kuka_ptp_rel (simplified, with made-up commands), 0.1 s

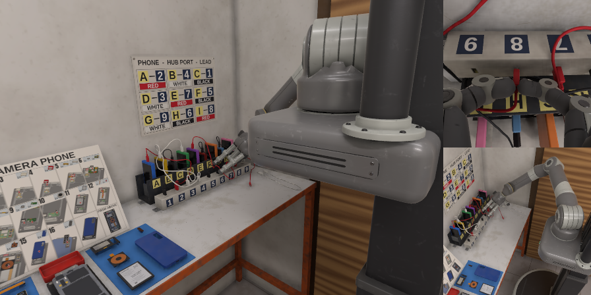R joints 71 79 42 85 -50 11 -111, 664 -370 846, 59 7 -80, 0 100 8, 2, tips 0 -15 156, 30 126 155, 0 10 159, -30 105 172. Torso joints 904. Base. Camera -153 535 1267, 68 -68 -27, -72 -70 -4

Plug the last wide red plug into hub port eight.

PTP_REL {A1 -1.63, A2 -1.52, A3 -2.53, A4 0.89, A5 1.46, A6 -2.94, A7 3.81}
GRIP(0.0)
